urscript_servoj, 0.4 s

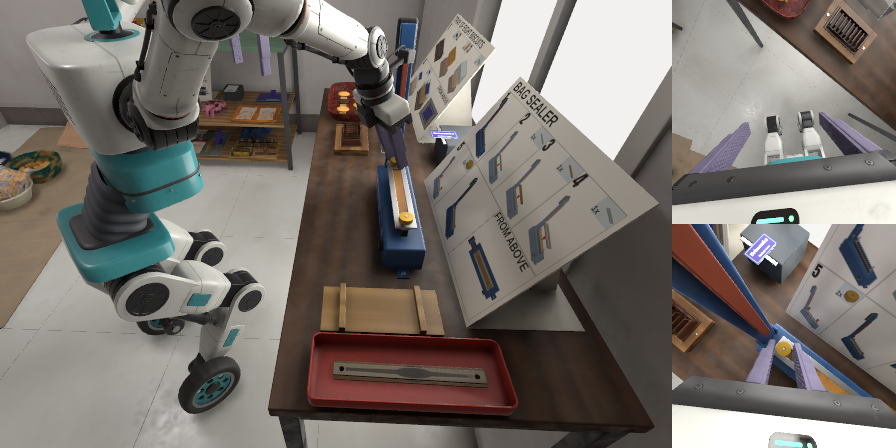R joints 0 134 -11 114 -64 45 32, 444 -456 102, 38 -10 -92, -25 -97 0, 33. L joints 127 13 -92 90 -54 97 -102, 373 7 210, 0 0 -100, 0 -100 0, 128. Torso joints 214. Base. Camera -115 -870 504, 51 55 -66, 74 -67 1
servoj([-0.0027, 2.3462, -0.1996, 1.9874, -1.1091, 0.7884, 0.5645]) # right
rq_move(189) # right
servoj([2.2128, 0.2329, -1.5986, 1.5651, -0.9442, 1.6887, -1.7791]) # left
rq_move(0) # left
set_torso([0.214])
set_base([0.000, 0.000, 0.0000])

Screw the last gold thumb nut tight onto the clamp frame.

servoj([0.0652, 1.9517, -0.0811, 1.7378, -1.0151, 1.1453, -0.4942]) # right
set_base([0.000, 0.000, -0.0002])
